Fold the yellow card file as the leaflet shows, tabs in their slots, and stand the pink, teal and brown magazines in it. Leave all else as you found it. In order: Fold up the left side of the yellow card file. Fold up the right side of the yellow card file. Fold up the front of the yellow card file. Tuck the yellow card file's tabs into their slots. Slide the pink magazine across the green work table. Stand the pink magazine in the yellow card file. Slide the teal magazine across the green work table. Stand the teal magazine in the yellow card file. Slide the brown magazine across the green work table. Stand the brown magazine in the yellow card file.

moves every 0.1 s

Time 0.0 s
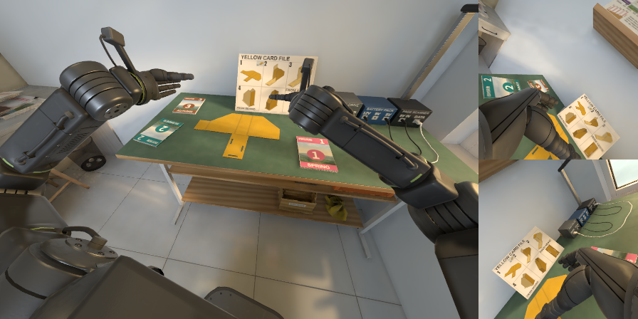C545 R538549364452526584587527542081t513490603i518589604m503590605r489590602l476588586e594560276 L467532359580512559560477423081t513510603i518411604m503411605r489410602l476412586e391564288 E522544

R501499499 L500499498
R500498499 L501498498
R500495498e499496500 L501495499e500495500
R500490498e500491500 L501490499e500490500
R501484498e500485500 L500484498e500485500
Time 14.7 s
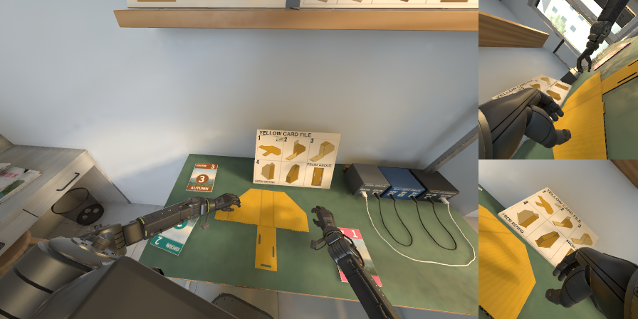C545 R589670331503585552505448585023t513521605i518557605m503557605r490558602l477560592e590619219 L499670342554582520423557472023t513479605i518443605m503442605r490442602l477440592e416609282 E522544

hold
L500499499
R499503500 L500502499
R497509501 L500509500
R496513501 L501513501
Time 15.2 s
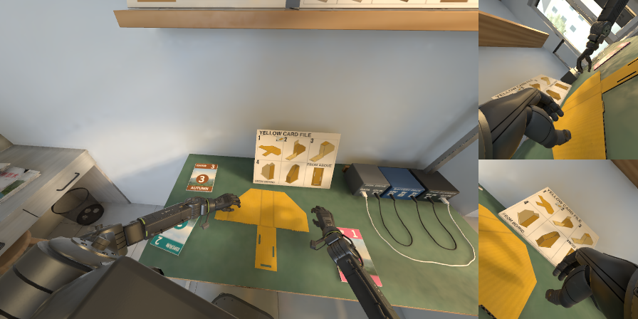C545 R589671331503585552505448585024t513521605i518558605m503558605r490558602l477560592e589620219 L499670342554582520423557472024t513479605i518443605m503442605r490442602l477440592e416610282 E522544

R497514501 L501514501
R497512500 L500512500
R498510499 L500511500
R498507499 L500508499
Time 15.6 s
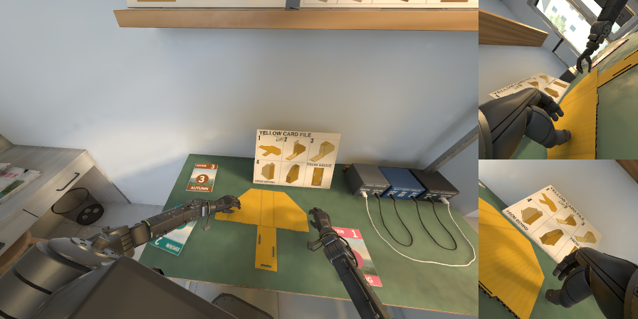C545 R587676332503585552505448585024t513521605i518558605m503558605r490558602l477560592e585621221 L500675343554582520423558472022t513478605i518443605m503442605r490442602l477440592e420612282 E522544

R499504499
hold
R500502500 Lt500506501
Lt500507501
Rt501497500 Lt500508501
Lt500509501
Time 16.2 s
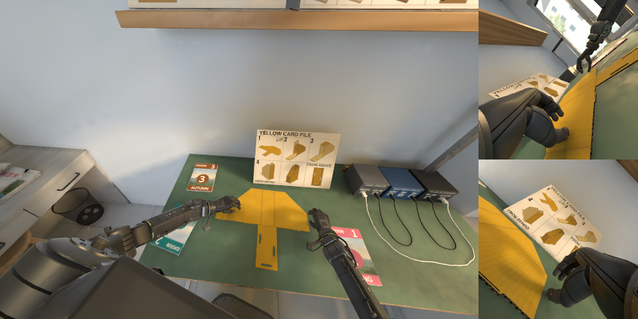C545 R588677332503585552505448585022t512523604i518558605m503558605r490558602l477560592e585622222 L500676343554582520423557472019t513474603i518443605m503442605r490442602l477440592e421613282 E522544

R495501502t501496500 Lt500510502
R490500503 L501503500t500510502
R489500503t501495501 Lt500511502
Lt500512502
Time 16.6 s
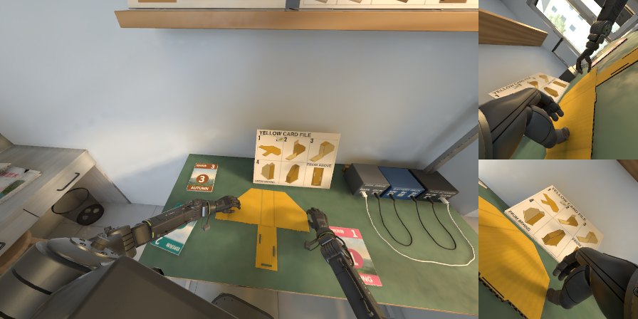C545 R585677333503585552505448585023t512522604i518558605m503558605r490558602l477560592e583622222 L500676344554582520423557472020t513475603i518443605m503442605r490442602l477440592e421613282 E522544

R497498500
R498494500t504496502 Lt500513502
R498485500t504496502 Lt500514502
R496475500t504497501 Lt500515502
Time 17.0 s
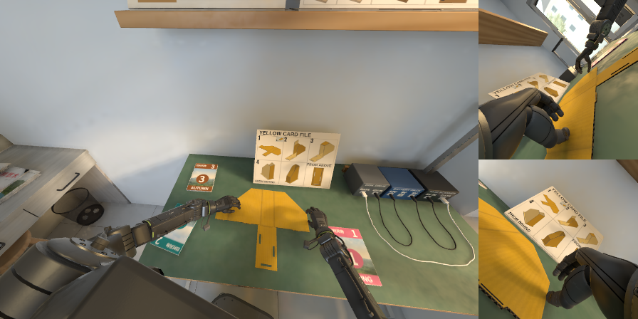C545 R585675333503585552505448585027t510519605i518558605m503558605r490558602l477560592e584622222 L500676344554582520423557472020t513475603i518443605m503442605r490442602l477440592e421612282 E522544

R492462501t505499500 Lt499515502
R485453501t506501500 Lt499516502
R477447503500499500500 Lt499516502
R468446504500497500500t508502500 Lt499517502
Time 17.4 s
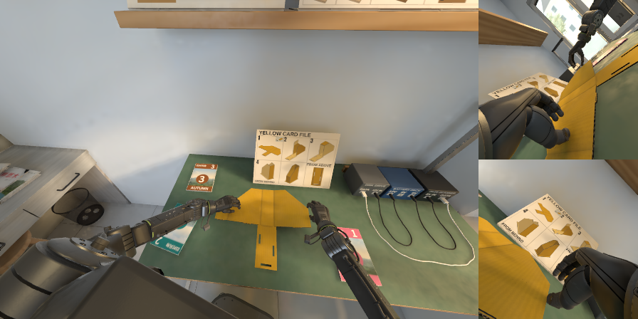C545 R581661334504585552505448585028t507518605i518558605m503558605r490558602l477560592e591619220 L499676344554582520423557472021t513476604i518443605m503442605r490442602l477440592e420612283 E522544

R460450505500493501500t510503500
R453455506500489501500t513503500 Lt500517502
R448463507500485501500t510503500e516485522 Lt500517502
R445468507500481501500t499501500 Lt500518502
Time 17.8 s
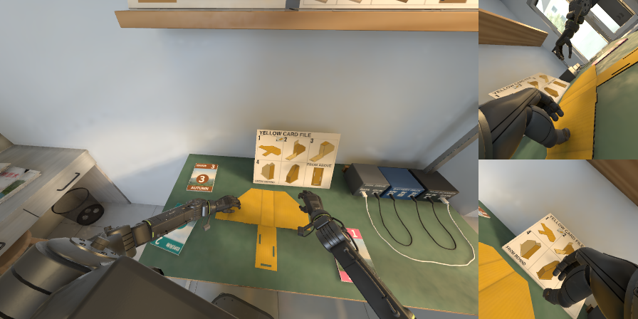C545 R567645336498585552496448585025t518520605i518558605m503558605r490558602l477560592e596615224 L500676344554582520423557472021t513476604i518443605m503442605r490442602l477440592e421612283 E522544

R443477507500478501500t495501500 Lt499519502
R441484507500477500500t495500500 Lt499520501
R440493508500477500500
R439500508500477501500 L500505499t499521501
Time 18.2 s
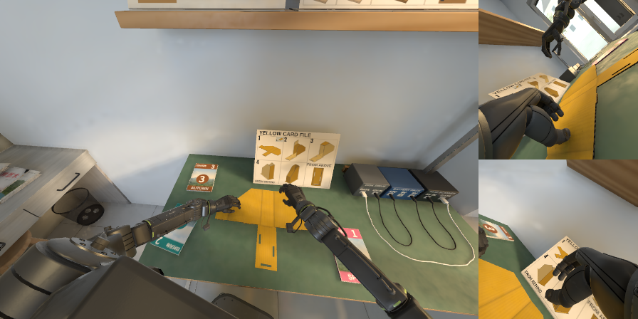C545 R549639338487585550478448582024t513521605i518558605m503558605r490558602l477560592e599610235 L500676344554582520423557472021t513477605i518443605m503442605r490442602l477440592e421612283 E522544

R439509508500477501500
R441517507500477501500
R444525507500477500500 Lt498521501
R450527506501479500500 Lt498522500
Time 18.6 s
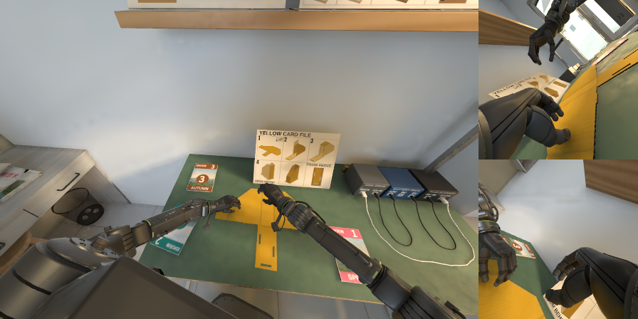C545 R526644341472585544455448572024t513521605i518558605m503558605r490558602l477560592e595606248 L500676344554582520423557472022t513477605i518443605m503442605r490442602l477440592e420612282 E522544

R468509501501485500500
R489487494 L500504499
R507467483 L500495498
R517462475 L500486498t497522501
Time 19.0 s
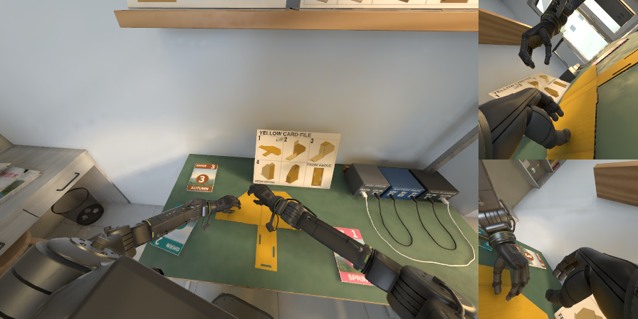C545 R519643339467585541446447566024t513521605i518558605m503558605r490558602l477560592e596601253 L500675343554582519423557472024t513479604i518443605m503442605r490442602l477440592e420612282 E522544

R514471478 L500486498
R508484486 Lt499512500
Lt500501500
Lt501486500
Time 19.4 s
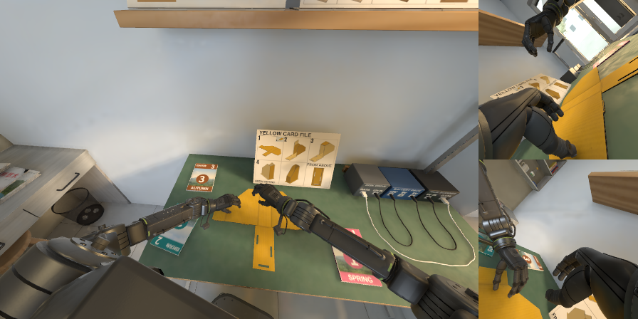C545 R522636334467585541446447565024t513521605i518558605m503558605r490558602l477560592e602599249 L500672343554582520423557472043t511498605i518443605m503442605r490442602l477440592e418610282 E522544

Lt502482500
L500499499
Lt501492499
hold
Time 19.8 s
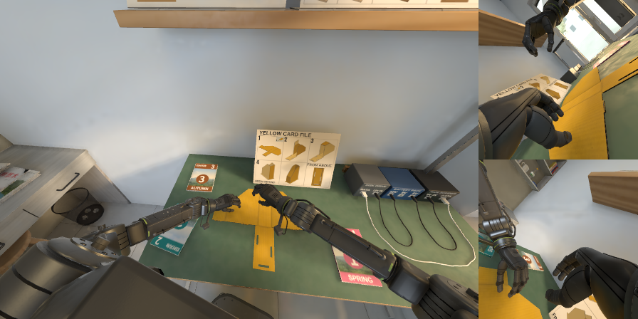C545 R522636334467585541446447565024t513521605i518558605m503558605r490558602l477560592e602599249 L500672343554582520423557472025t513480605i518443605m503442605r490442602l477440592e417610282 E522544

hold
R501500499
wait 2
R522507498500502501500 L497500498
R544515498501504501500 L494500498
R562521498501505501500 L493502498
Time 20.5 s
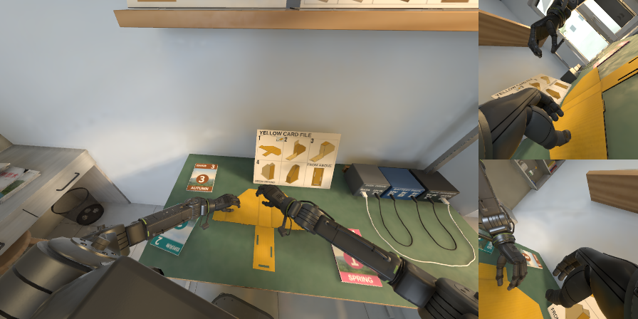C545 R529638333467585542447447566024t513521605i518558605m503558605r490558602l477560592e605598246 L499672343554582520423557472024t513479604i518443605m503442605r490442602l477440592e417610281 E522544

R567523498501506501500 L494503498
R569523499501506501500 L496505498500499500500
R568523499502506501500 L497507498
R567524498502505500500 L499508499
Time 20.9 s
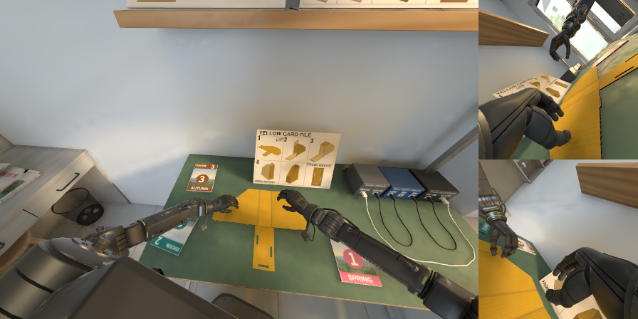C545 R551646333469584545453445569024t513521605i518558605m503558605r490558602l477560592e612594240 L497674343554582520423557472024t513479604i518443605m503442605r490442602l477440592e417611281 E522544

R566526497501504500500 L500509499
R565530495
R562533494 L500503499
R556535494500501500500
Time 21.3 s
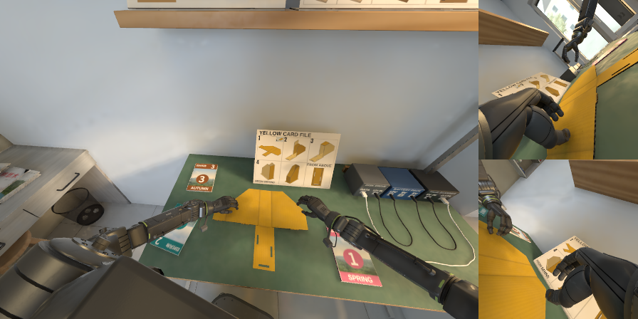C545 R573656332470583547455444570024t513521605i518558605m503558605r490558602l477560592e615590239 L497676343554582520423558472022t513477604i518443605m503442605r490442602l477440592e418612281 E522544

R547536495
R532538496 Lt500503501
R516538498 Lt500504501
R500533500
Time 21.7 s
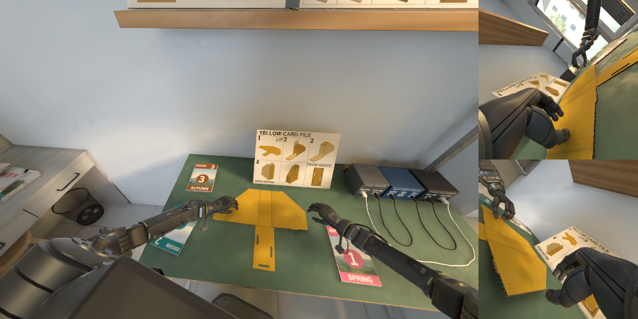C545 R586668331470583547456444570024t513521605i518558605m503558605r490558602l477560592e610594243 L497676343554582520423557472021t513477604i518443605m503442605r490442602l477440592e418612281 E522544

R490528500 Lt500505501
R486517501
R487509501 Lt500506502
R487502501
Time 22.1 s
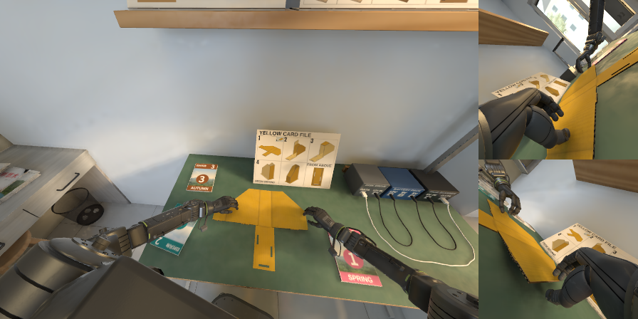C545 R582676332470583547456444570024t513521605i518558605m503558605r490558602l477560592e604600245 L497676343554582520423557472021t513477604i518443605m503442605r490442602l477440592e419612281 E522544

R489500501 Lt500507502
R492500500
R496500500 Lt500508501
hold
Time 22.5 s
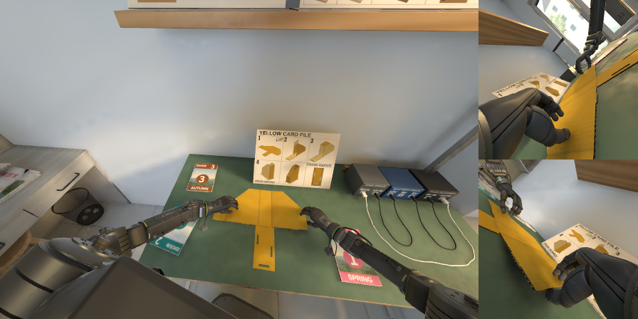C545 R580676332470583547456444570024t513521605i518558605m503558605r490558602l477560592e604600245 L497676343554582520423557472021t513477605i518443605m503442605r490442602l477440592e418612281 E522544

Lt500509501
hold
Lt499510501
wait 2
R500499500 Lt499511500
hold
R499499500
hold
Lt500511502
hold
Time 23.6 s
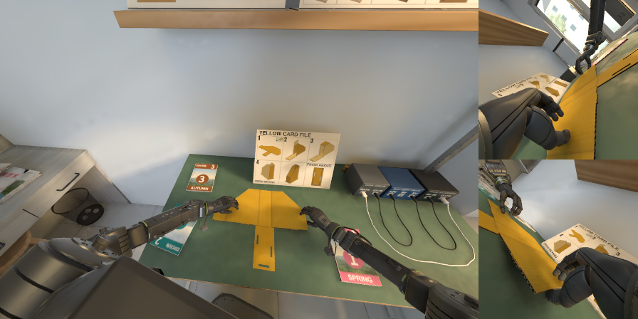C545 R579676332470583547456444570024t513521605i518558605m503558605r490558602l477560592e603600245 L497676343554582520423558472023t513478604i518443605m503442605r490442602l477440592e418612281 E522544

hold
R499495500500499500500
R498489501500498500500
R493473501499497499500 Lt499512501
R487458501499497499500
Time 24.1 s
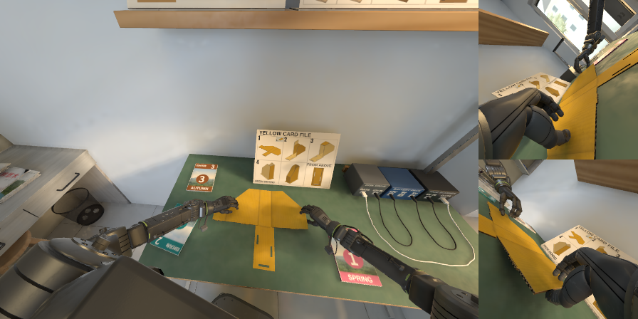C545 R578672333470583546454445570024t513521605i518558605m503558605r490558602l477560592e606598245 L497676343554582520423558472023t513478604i518443605m503442605r490442602l477440592e418612281 E522544

R479448502499496500500
R472446503499496500500
R465450504499496500500
R458454505500496500500 Lt500512502
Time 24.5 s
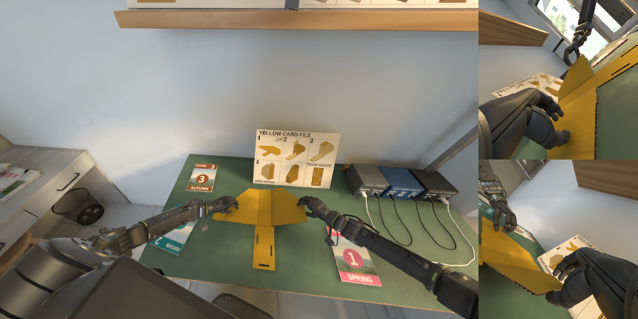C545 R570655334469584544451446568025t511520605i518558605m503558605r490558602l477560592e614588243 L497675343554582520423558472023t512479604i518443605m503442605r490442602l477440592e418612281 E522544

R452461506500496500500
R448467506500496500500t502502499
R445474507499496500500
R442481507499496500500 Lt500513501
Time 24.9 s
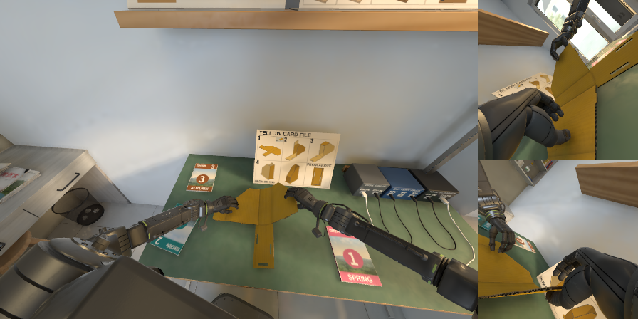C545 R556644336467584543448446567025t512520604i518558605m503558605r490558602l477560592e614586246 L497675343554582520423557472023t513478605i518443605m503442605r490442602l477440592e418612281 E522544

R440490507499496500500
R438498507i500499500r500498500l499500500 Lt500514501
R439507507500498500500t505514498i500494499m500497499r500494500l499500500
R440515508t508527494i500489497m500494498l498499500
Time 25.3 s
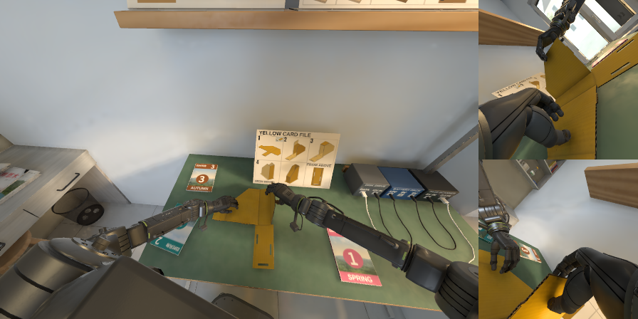C545 R534641339466585540444448565032t504513604i518556605m503557605r490557602l479566592e606590254 L497675343554582520423557472023t512478605i518443605m503442605r490442602l477440592e418612281 E522544

R442523508t511542486i499483494m500491497l498498500
R447525506t513543483i499486494m500492497r500495497l499498500
R464509502t514534488i500495498m500497499l500498500
R483487496t516522495i500501502m500499501r499490497l500499500 L501503499t504513501
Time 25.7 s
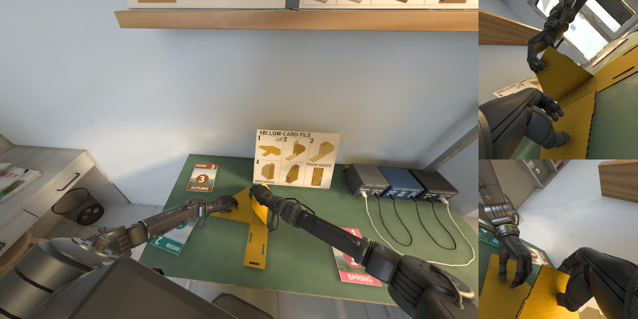C545 R517648341468586538443450565008t495526600i517542600m503550603r491566604l477563592e594599258 L497675343554582520423557472025t509480605i518443605m503442605r490442602l477440592e418611281 E522544

R501468485t518514499i500504503m500499501r499493498l500499500 L501495498t505512501
R511461476t518511501m500499501r499494498 L502487498t506512501
R511470478t516508501i500503501 L501487498
R507483486t511505501i501502501r499497499 L501491498t504505500
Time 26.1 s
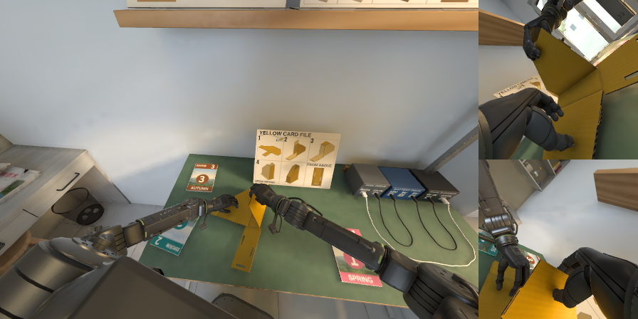C545 R518638335467586539444449565008t504528602i517547603m503551604r490563603l477561592e600597253 L497673343553582520423557472032t512488605i518443605m503442605r490442602l477440592e416610281 E522544

Rt507502500i501502501r499498499l501500500 Lt503500500
Rt505500501m500500501r500499500 Lt502497500
Lt501495500
Rt503499501i500501501 Lt500494499
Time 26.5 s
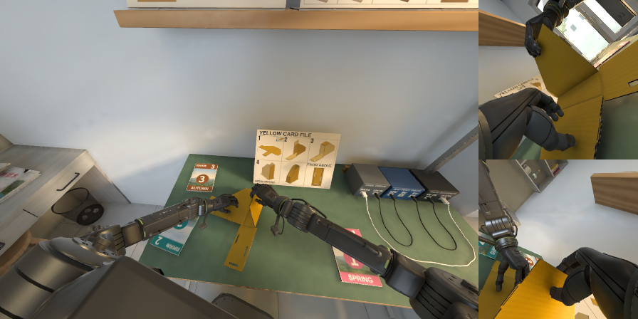C545 R519636333466585540444448565010t509528604i518549605m503551605r490562603l477560592e602597251 L497671342554582520423557472032t515487605i518443605m503442605r490442602l477440592e415609281 E522544

Rt504499500i500502500l500501500 Lt499493499
Rt503500500i500501500 Lt499494499
R502499498 Lt498495500
Lt498497500
